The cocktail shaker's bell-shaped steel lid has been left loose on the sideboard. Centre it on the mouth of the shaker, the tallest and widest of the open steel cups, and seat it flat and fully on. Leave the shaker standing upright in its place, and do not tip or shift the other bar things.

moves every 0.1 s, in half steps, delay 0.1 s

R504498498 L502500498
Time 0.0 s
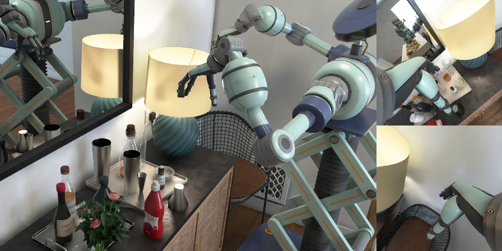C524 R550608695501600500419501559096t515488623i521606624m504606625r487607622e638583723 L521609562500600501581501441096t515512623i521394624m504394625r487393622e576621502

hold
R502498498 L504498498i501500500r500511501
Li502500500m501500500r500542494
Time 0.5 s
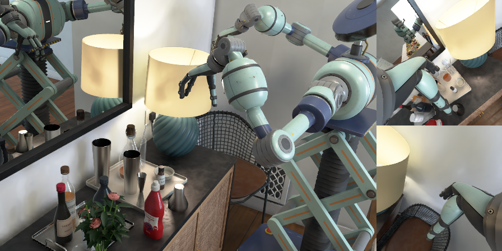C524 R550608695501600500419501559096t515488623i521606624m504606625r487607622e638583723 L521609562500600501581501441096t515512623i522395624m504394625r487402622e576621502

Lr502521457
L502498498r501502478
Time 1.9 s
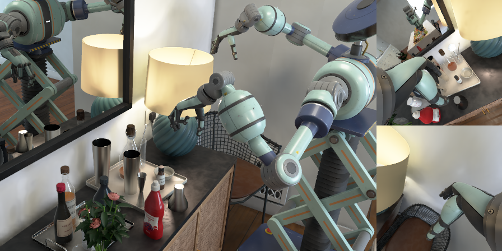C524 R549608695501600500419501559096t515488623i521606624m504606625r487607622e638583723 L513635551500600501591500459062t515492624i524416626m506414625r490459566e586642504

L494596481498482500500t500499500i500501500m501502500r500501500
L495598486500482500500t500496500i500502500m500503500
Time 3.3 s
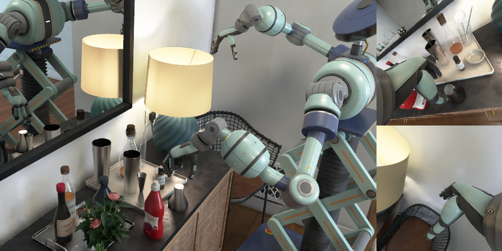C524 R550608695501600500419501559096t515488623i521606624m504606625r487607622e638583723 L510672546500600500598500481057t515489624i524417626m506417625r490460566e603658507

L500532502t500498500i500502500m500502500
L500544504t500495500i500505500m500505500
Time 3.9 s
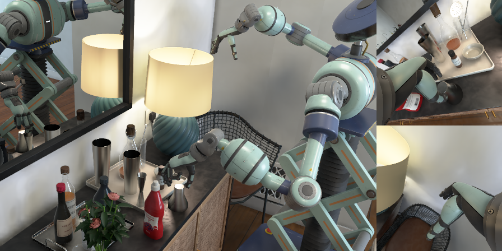C524 R549608695501600500419501559096t515488623i521606624m504606625r487607622e638583723 L509683547500600500598500480047t515484624i524422626m506423625r490460566e606661509

L502516498t500496500i500506500m500505500
L502506498t500496500i500506500m500505500
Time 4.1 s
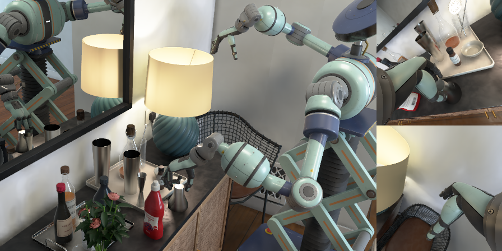C524 R550608695501600500419501559096t515488623i521606624m504606625r487607622e638583723 L509686547500600500598500480041t515482624i524426626m506426625r490460566e607662509

Lt500496500i500506500m500505500
L502500500t500496500i500506500m500505500
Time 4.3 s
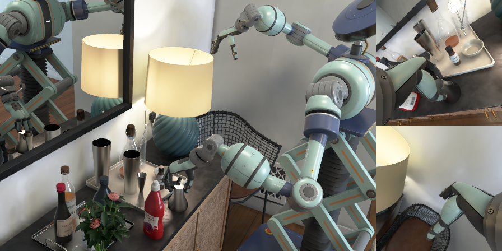C524 R550608695501600500419501559096t515488623i521606624m504606625r487607622e638583723 L509687547500600500598500480035t515480624i524430626m506429625r490460566e607663509

Lt500499500i500502500m500501500
Lt501486497i499507498m500506498r500500498
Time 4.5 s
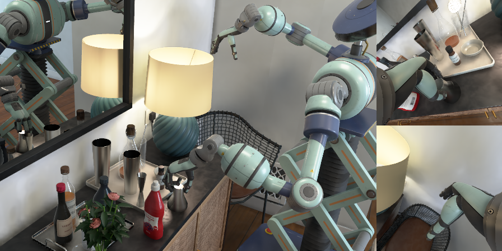C524 R550608695501600500419501559096t515488623i521606624m504606625r487607622e638583723 L509687547499600500598500480033t515479625i524432626m506431626r490460566e607663509

Lt502473492i498512496m500511495r500500497
Lt503465487i498516494m500515493r500500497
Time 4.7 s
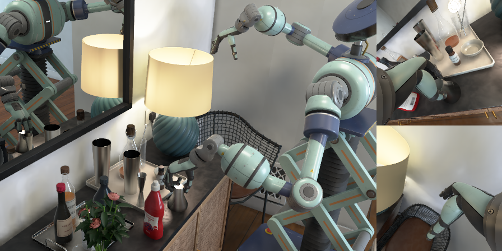C524 R550608695501600500419501559096t515488623i521606624m504606625r487607622e638583723 L509687548499600500598500480031t515478625i524433626m506432625r490460566e607663509

Lt503467488r500500497
Lt503466488i497517495m499517494r500500497
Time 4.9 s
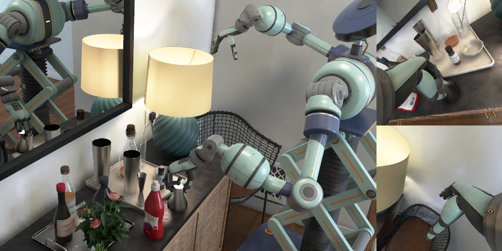C524 R550608695501600500419501559096t515488623i521606624m504606625r487607622e638583723 L509687548499600500598500480029t515477624i524433625m506432625r490460563e607663509

L502498498t503467488r500500497
L504498496t503471490i498515495m499515494r500500497
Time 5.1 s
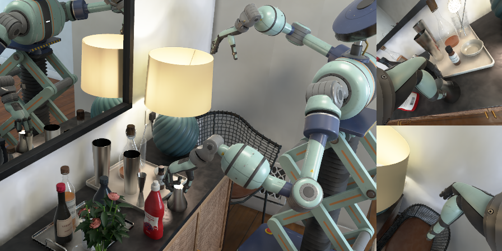C524 R550608695501600500419501559096t515488623i521606624m504606625r487607622e638583723 L509687548499600500598500480028t515476624i524434625m506432625r490460562e607663509

L504498496t502476493i499513496m500512495r500499497
Lr500499497
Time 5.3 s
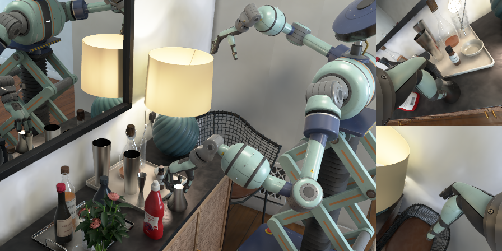C524 R550608695501600500419501559096t515488623i521606624m504606625r487607622e638583723 L509687547499600500598500480029t515476624i524433625m506432625r490460560e608663509

Lm500512496
Lr500499498
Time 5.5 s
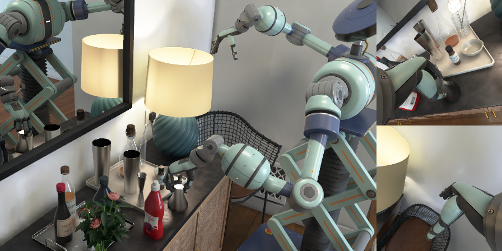C524 R550608695501600500419501559096t515488623i521606624m504606625r487607622e638583723 L510687547499600500598500480029t515477624i525434625m506432625r490459558e608663509

hold
L500486500
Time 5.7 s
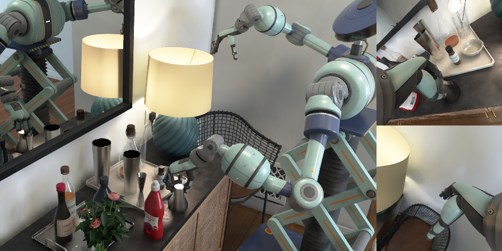C524 R550608695501600500419501559096t515488623i521606624m504606625r487607622e638583723 L510687547499600500598500480029t515477624i525434625m506432625r490458556e608663509

L500466500
L496442502t502474492m500513495r500499500
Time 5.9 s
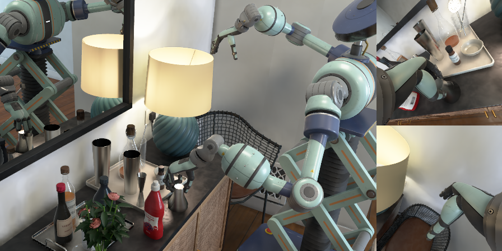C524 R550608695501600500419501559096t515488623i521606624m504606625r487607622e638583723 L509686547500600500598500480029t515477624i525434625m506432625r490458556e607663509

L490424505t502475493m500512496
L479408506500496500500t503472491i497514496m500514495
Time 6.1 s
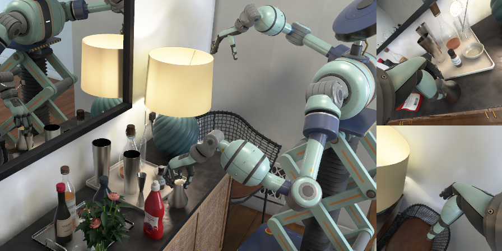C524 R549608695501600500419501559096t515488623i521606624m504606625r487607622e638583723 L509681547500600500598500480029t515477624i525434625m506432625r490458556e605661508

L471400510500492502500t503469489i497515495m499515494
L465398511500486504500t504466488i497517495m499517493
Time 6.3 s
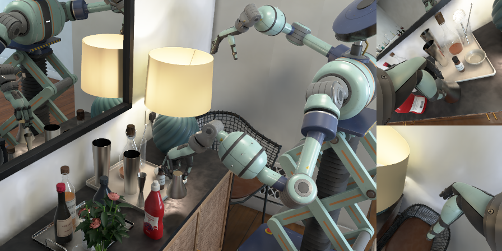C524 R550608695501600500419501559096t515488623i521606624m504606625r487607622e638583723 L508674548499600500598501481029t515477624i525434625m506432626r490457556e600658508

L463400513498482506500e414430499
L453408516495480508500i497518494e414418499
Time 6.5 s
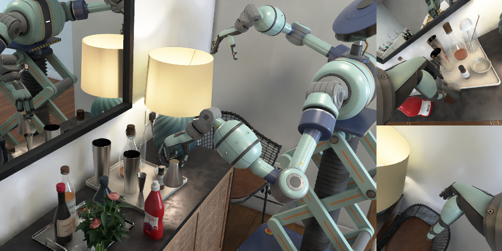C524 R549608695501600500419501559096t515488623i521606624m504606625r487607622e638583723 L504664549499600499599501484029t515476624i524434625m506432625r490457556e592653508

L440414521495478510500
L436434521497480508500
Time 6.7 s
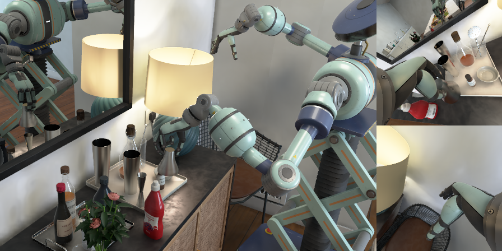C524 R550608695501600500419501559096t515488623i521606624m504606625r487607622e638583723 L498651551496600497600504493028t516476624i524434626m505433625r490457556e585645507

L442454519498484506500
L449470516498486506500e444434519
